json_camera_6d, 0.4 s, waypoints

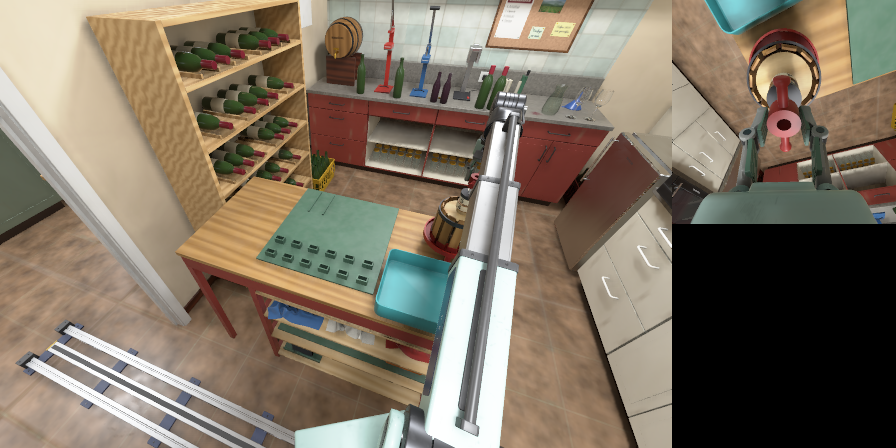R 456 -147 876, 0 73 69, -76 -44 47, 39. Base. Camera 828, 0 -73 -69
{"arm": {"position": [0.456, -0.147, 0.876], "rotation": [-0.646, 0.525, -0.554, -0.763, -0.443, 0.470], "gripper": 0.039}, "base": [0.000, 0.000, 0.000]}

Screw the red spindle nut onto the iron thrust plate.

{"arm": {"position": [0.455, -0.141, 0.881], "rotation": [-0.645, 0.526, -0.554, -0.764, -0.443, 0.470], "gripper": 0.030}, "base": [0.000, 0.000, 0.000]}
